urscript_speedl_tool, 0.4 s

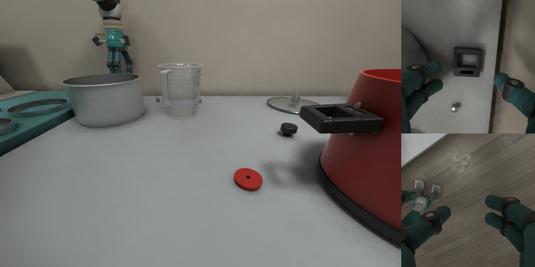R 505 -114 -120, 0 100 0, 88 0 -47, 40, tips 0 -29 146, 12 28 147, -12 28 147. L -293 96 635, 1 100 -1, 7 0 100, 60, tips 0 39 145, 12 -38 146, -12 -38 147. Base. Head 46 29. Camera 188, 0 48 88, 100 0 0

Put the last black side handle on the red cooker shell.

speedl(in_tool([0.000, 0.000, 0.000, 0.00, 0.00, 0.00]), a=5) # right
rq_move(174) # right
set_thumb([0.000, 0.000, 0.000]) # right
set_index([0.000, 0.000, 0.000]) # right
set_middle([0.000, 0.000, 0.000]) # right
speedl(in_tool([-0.008, 0.000, 0.064, 0.01, 0.00, 0.02]), a=5) # left
rq_move(133) # left
set_thumb([0.000, 0.000, 0.000]) # left
set_index([0.000, 0.000, 0.000]) # left
set_middle([0.000, 0.000, 0.000]) # left
set_base([0.000, 0.000, 0.000])
set_head([0.00, 0.00])
